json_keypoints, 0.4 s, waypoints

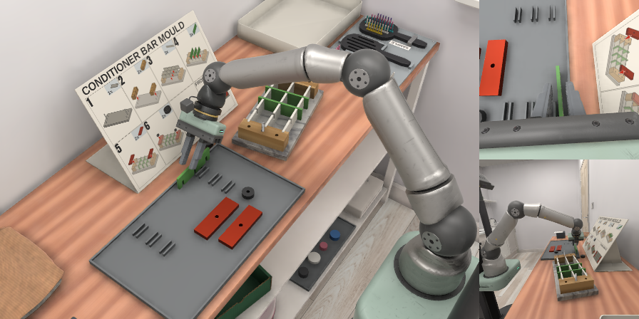R 640 161 65, -3 63 -78, 100 5 0, 20. Camera -25 836 1062, 41 -55 -72, -80 -60 0
{"arm": {"points": [644.4, 85.4, 158.9, 620.2, 159.4, 65.4, 660.2, 161.6, 65.4]}}

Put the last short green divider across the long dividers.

{"arm": {"points": [644.4, 93.3, 137.3, 620.2, 167.3, 43.8, 660.2, 169.5, 43.8]}}
